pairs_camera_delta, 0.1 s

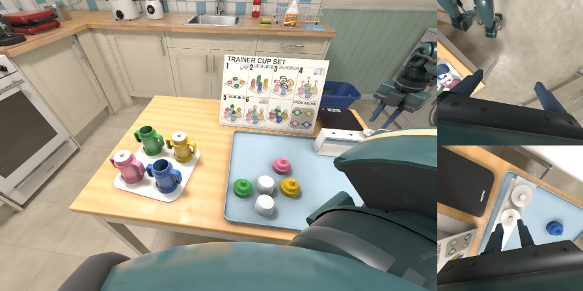R 543 -81 598, 0 71 70, 49 62 -62, 30. L -429 160 57, 0 71 71, -85 37 -37, 110. Base. Head -32 45. Camera 525, 0 -71 -71

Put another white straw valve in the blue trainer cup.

R: position x=+1 y=+8 z=+8 rotation rx=+0.0 ry=+0.4 rz=-0.3 | L: position x=+0 y=+0 z=+0 | base forward=+0 left=+0 turn_left=+0.0
